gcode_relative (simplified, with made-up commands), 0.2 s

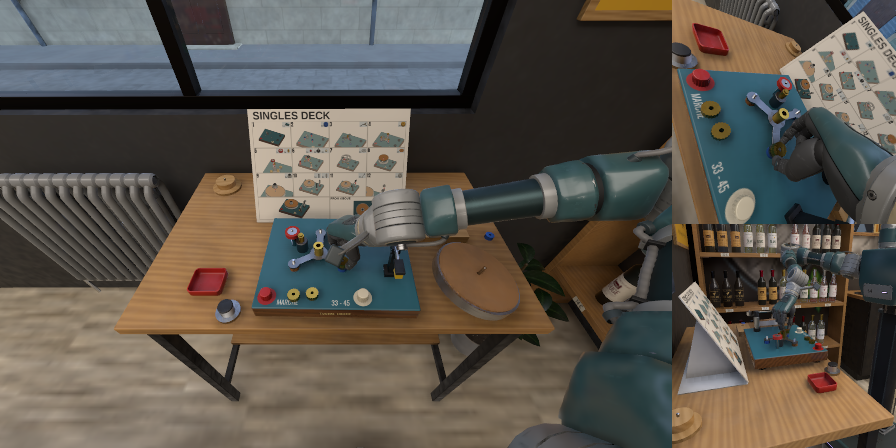R 464 -131 882, 0 -1 -100, 92 38 0, 10, tips 15 29 124, 15 64 125, 7 45 63, -10 42 56, -22 42 51. Base. Camera 131 -26 1347, 68 -18 -71, -26 -97 0

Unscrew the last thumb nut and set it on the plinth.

G91 G1 X0.0 Y0.4 Z0.2 A0.0 B0.0 C1.2 S0.0
